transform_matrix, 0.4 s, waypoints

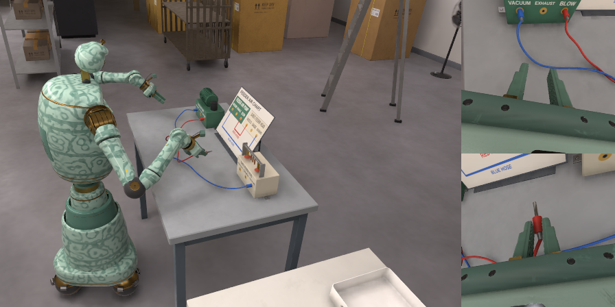R 512 -346 117, 72 21 -66, 7 -97 -24, 15. L 559 281 136, 66 -38 -65, -50 -86 0, 32. Base. Camera -231 -1730 1072, 47 72 -52, 85 -52 5
right matrix: 0.691 0.068 0.720 0.512 -0.126 -0.969 0.213 -0.346 0.712 -0.237 -0.661 0.117; gripper: 0.015
left matrix: 0.561 -0.504 0.657 0.559 -0.330 -0.864 -0.381 0.281 0.759 -0.003 -0.651 0.136; gripper: 0.032
base: 0.000 0.000 0.000

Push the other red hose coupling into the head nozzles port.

right matrix: 0.626 -0.163 0.762 0.574 -0.300 -0.953 0.042 -0.458 0.720 -0.255 -0.646 0.085; gripper: 0.000
left matrix: 0.561 -0.504 0.656 0.559 -0.330 -0.864 -0.381 0.281 0.759 -0.003 -0.651 0.136
